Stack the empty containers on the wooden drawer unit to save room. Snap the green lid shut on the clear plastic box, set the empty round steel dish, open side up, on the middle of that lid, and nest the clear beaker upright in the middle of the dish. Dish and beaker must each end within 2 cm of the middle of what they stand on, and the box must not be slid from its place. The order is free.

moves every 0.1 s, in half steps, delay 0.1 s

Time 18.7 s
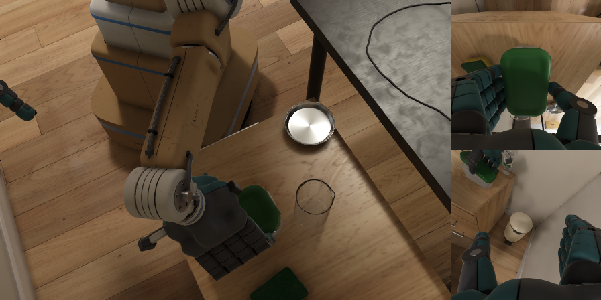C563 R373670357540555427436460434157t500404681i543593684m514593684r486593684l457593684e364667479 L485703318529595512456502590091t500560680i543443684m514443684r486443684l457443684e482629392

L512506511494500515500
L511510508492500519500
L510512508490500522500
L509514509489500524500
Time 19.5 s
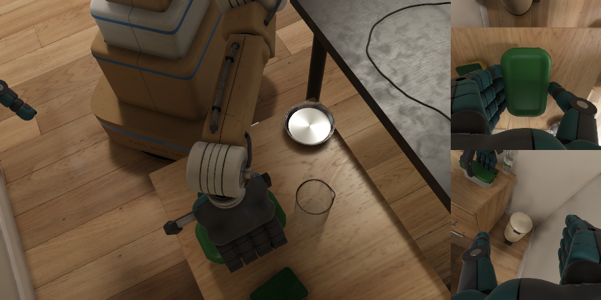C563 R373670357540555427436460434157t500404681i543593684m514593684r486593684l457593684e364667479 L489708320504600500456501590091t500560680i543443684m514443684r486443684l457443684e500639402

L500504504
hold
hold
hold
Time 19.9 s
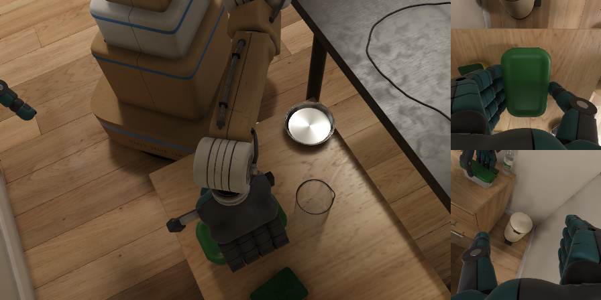C563 R373670357540555427436460434157t500404681i543593684m514593684r486593684l457593684e364667479 L489708320502600498456503590091t500560680i543443684m514443684r486443684l457443684e502640403

hold
L498508508
L498512508
L498516508
L501520507
L501522507
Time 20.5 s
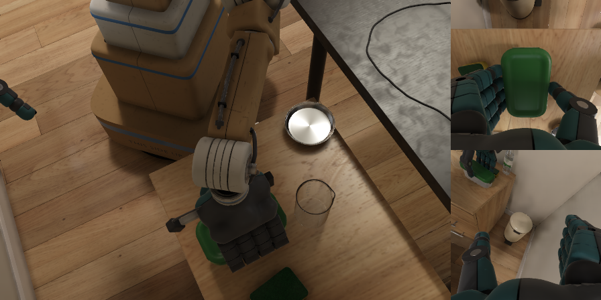C563 R373670357540555427436460434157t500404681i543593684m514593684r486593684l457593684e364667479 L489708320503600498456503590091t500561680i543444683m514444683r486444683l457444683e502640403

L500526509
L500530509
L500498500500500500500
hold
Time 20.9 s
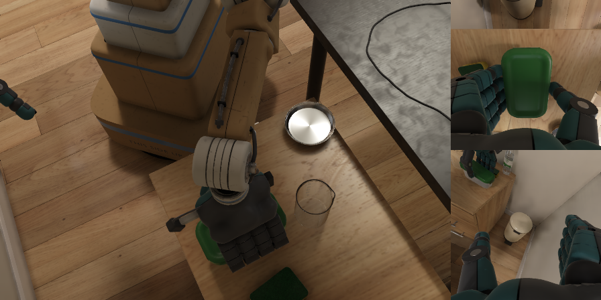C563 R372670357540555427436460434157t500404681i543593684m514593684r486593684l457593684e364667479 L489709320503600497456504590091t500562680i543445683m514445683r486445683l457445683e502640404

hold
hold
hold
hold
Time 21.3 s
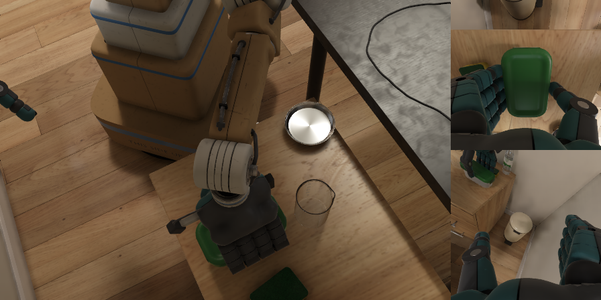C563 R373670357540555427436460434157t500404681i543593684m514593684r486593684l457593684e364667479 L489709319502600497456504590091t500562680i543445683m514445683r486445683l457445683e502640404

hold
L498492504503500495500
L496486503508500490500
L499486502507500492500
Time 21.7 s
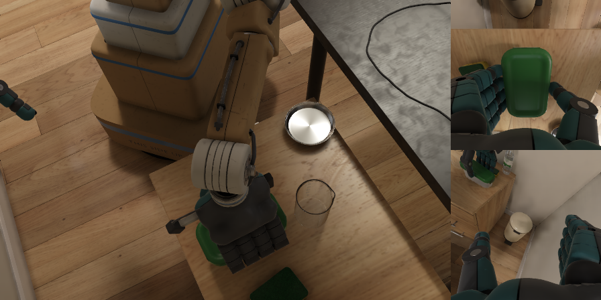C563 R373670357540555427436460434157t500404681i543593684m514593684r486593684l457593684e364667479 L489708319505600500456503590091t500562680i543445683m514445683r486445683l457445683e500639402

L501490503
L506496506500500500500
L506496506499500502500
L504498505497500505500
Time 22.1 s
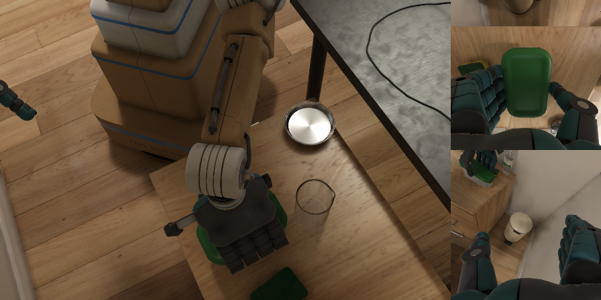C563 R373670357540555427436460434157t500404681i543593684m514593684r486593684l457593684e364667479 L490708319506600501456502590091t500562680i543445683m514445683r486445683l457445683e500638402

L502502505496500507500
L502502505496500507500
L500500504497500505500
L498500504498500504500
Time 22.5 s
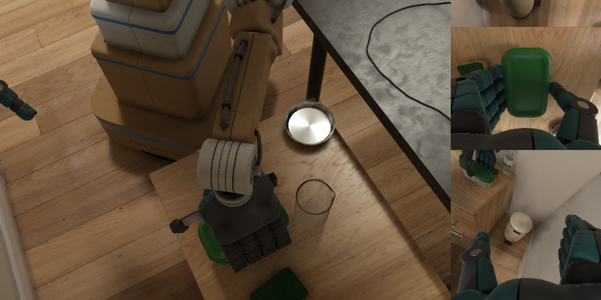C563 R373670357540555427436460434157t500404681i543593684m514593684r486593684l457593684e364667479 L490709320501600498456502590091t500562680i543445683m514445683r486445683l457445683e503639403

L499500502498500504500
hold
hold
hold
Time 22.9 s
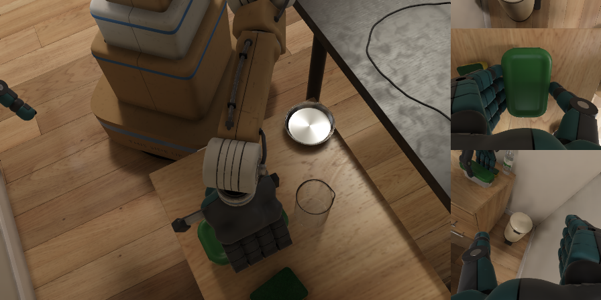C563 R373670357540555427436460434157t500404681i543593684m514593684r486593684l457593684e364667479 L490709319499600497456502590091t500562680i543445683m514445683r486445683l457445683e504640404

L500500504
L500504504
L500506504
L500510504
L500514504501500498500
L499518506
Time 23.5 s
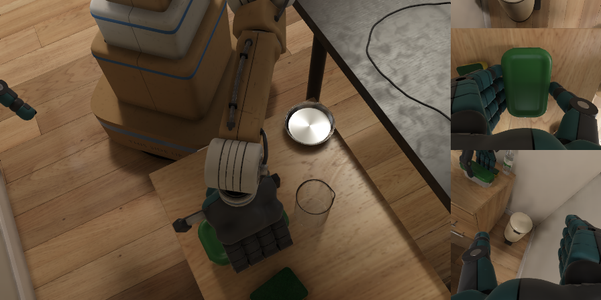C563 R373670357540555427436460434157t500404681i543593684m514593684r486593684l457593684e364667479 L490710319499600497456502590091t500561680i543444683m514444683r486444683l457444683e503639404

L499522506
L499524506
L499528506
L499532506
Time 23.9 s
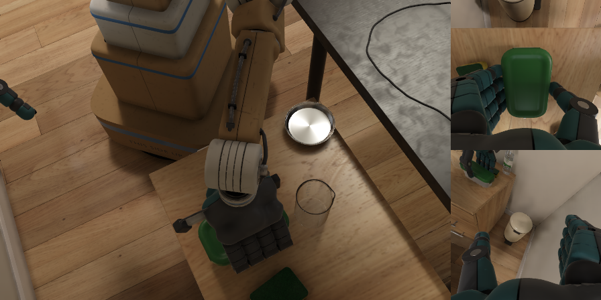C563 R373670357540555427436460434157t500404681i543593684m514593684r486593684l457593684e364667479 L490710319499600497456502590091t500561680i543445683m514445683r486445683l457445683e503639403

L499498502500500500500
L498498504
L498500504
hold
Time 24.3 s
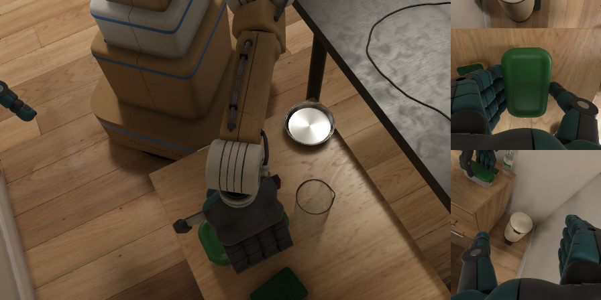C563 R373670357540555427436460434157t500404681i543593684m514593684r486593684l457593684e364667479 L490710319499600497456502590091t500562679i543445683m514445683r486445683l457445683e503639403

L499500506501500498500
hold
L498494504500500500500
hold
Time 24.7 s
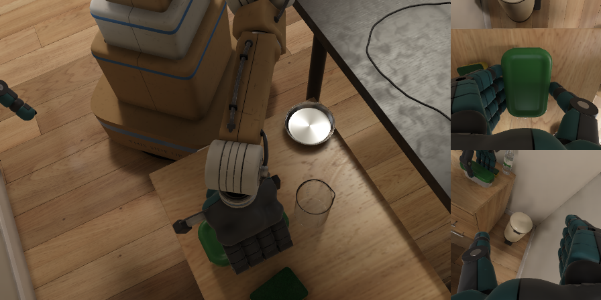C563 R373670357540555427436460434157t500404681i543593684m514593684r486593684l457593684e364667479 L490710319499600497456502590091t500561679i543444683m514444683r486444683l457444683e504639404

L500496504
hold
Lt500470497i500512499m500512499r500512499l500512499
Lt500487500i500506500m500506500r500506500l500506500
L499498506501500498500t500501500i500499500m500499500r500499500l500499500
L498500508t500501500
